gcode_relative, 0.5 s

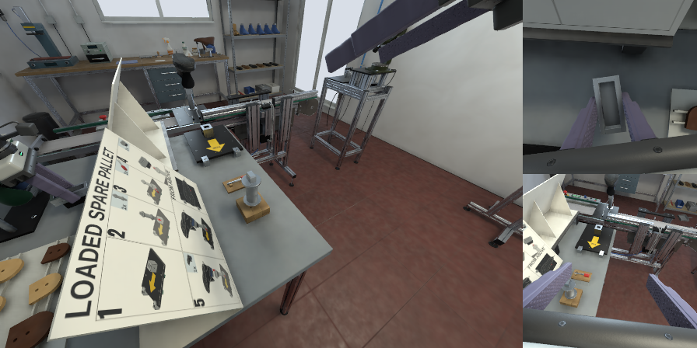R 465 -192 416, 72 41 -57, 49 -87 0, 128. L 562 543 58, 14 -19 -97, -80 -60 0, 40. Base. Head -5 41. Camera 154 -6 456, 75 -6 -66, -8 -100 0

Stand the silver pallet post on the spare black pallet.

T2 G91 G1 X-12.4 Y-21.2 Z87.9 A-2.7 B-3.6 C3.5 S29.7
